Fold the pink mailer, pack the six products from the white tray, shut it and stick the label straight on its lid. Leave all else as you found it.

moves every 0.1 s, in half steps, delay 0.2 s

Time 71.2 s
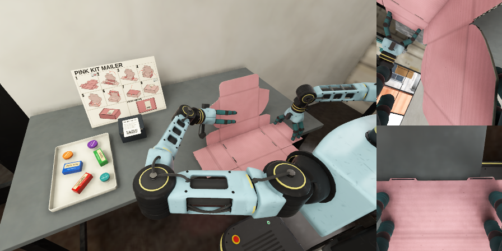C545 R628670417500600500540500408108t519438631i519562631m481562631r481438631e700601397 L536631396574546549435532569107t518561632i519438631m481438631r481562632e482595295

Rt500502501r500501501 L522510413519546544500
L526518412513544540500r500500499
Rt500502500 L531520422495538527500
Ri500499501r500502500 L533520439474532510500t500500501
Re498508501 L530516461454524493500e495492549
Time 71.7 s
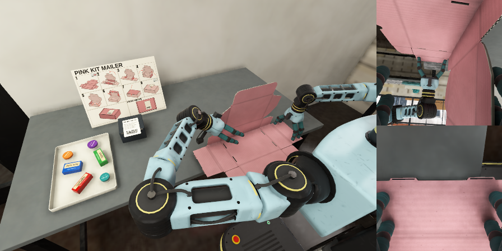C545 R628670417500600500540500408108t519438631i519562631m481562631r481438631e700601397 L541634377571563531456506590108t518562630i519438631m481438631r481562631e482594286

L523512478445518482500
R503522496 L513506494439514476500
Rm500499500 L505502506438512473500
Rt500502501i500498501r500502501 L503504519438508473500t500498501
L502508528438508477500t500498500
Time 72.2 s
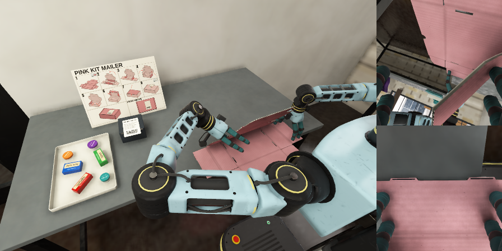C545 R628670417500600500540500408108t519438631i519563631m481562631r481438630e700601397 L545636371581559495472545585108t518562631i519438631m481438631r481562631e482594300

L506516539439512490500
L513526549443518501500e539506630
Ri500498501m500499501 L525534550459526520500t501500500
Ri500497501r500502502 L535540545476532538500t501501500
L541542533494536547500
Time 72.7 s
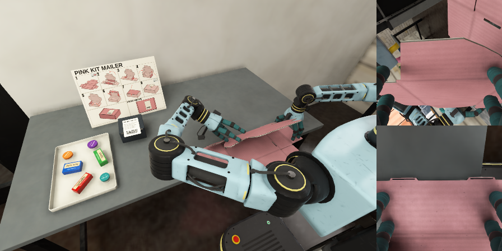C545 R628670417501600500540500408108t519438631i519563631m481562631r481438631e700601397 L546640379581545463483579559106t518560631i519438631m481438631r481562631e488596326

Rm500498501 L540542523504534549500
Rt499502501 L534540510509530545500
Rr500503501 L529540506513526540500t499505499
L524538499516520532500t498510498
Ri500497501 L522534496518516523500t498515496
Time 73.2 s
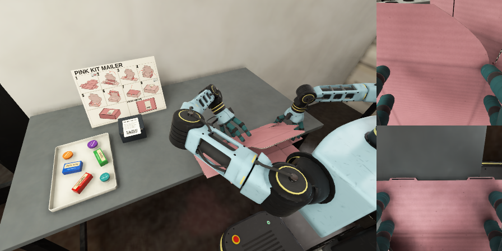C545 R628670417500600500540500408108t518438631i519562631m481562631r481437631e701601397 L552648382550568447471571563097t521551634i519438631m481438631r481562631e499591343

L519532493518512514500t498520495
L518530491515508508500t497524494
Rr500504501 L518532491513506505500t497527493
Rt500503502 L518534491512506503500t496530491
L518536491512508503500t496532490
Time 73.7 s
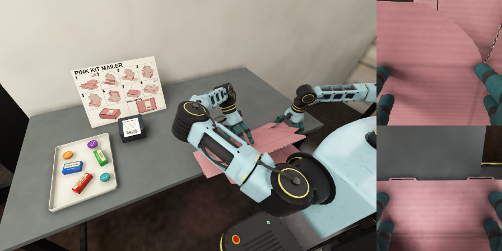C545 R628670417500600500540500408108t518437631i519561631m481561631r481437631e700601397 L554651380533582453464557574093t522547634i519438631m481438631r481562631e500586343

Rr500505501 L516536492510508502500t495534488
Rt500504501 L514534497505508497500t495535487
Rt500505501m500501500 Lt494536486
Ri500499500 L508530507t494537484
Lt493538483
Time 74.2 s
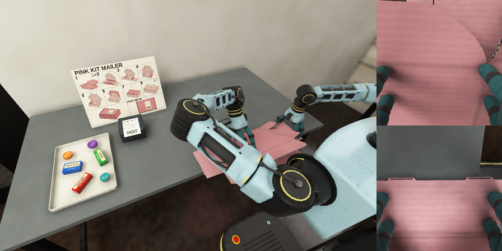C545 R628670417500600500540500409108t519437631i519561631m481560631r481438631e700601398 L556653378524588460461547579097t521552633i519438631m481438631r481562631e499583342

Rt499505501m500501500 Lt493532483
Ri500499501r500504501 Lr500499501
Rt499506501
hold
Rm500501500
